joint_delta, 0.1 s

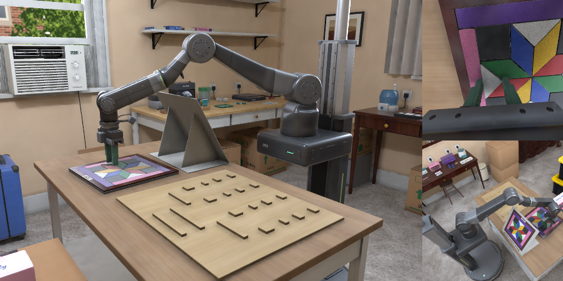R joints 22 76 36 0 68 153, 705 -333 28, 0 0 -100, -8 100 0, 36. Torso joints 534. Base. Camera 1174 888 428, -59 -77 -25, -80 60 0

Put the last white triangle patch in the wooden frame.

R500502498500500500515 B500500500
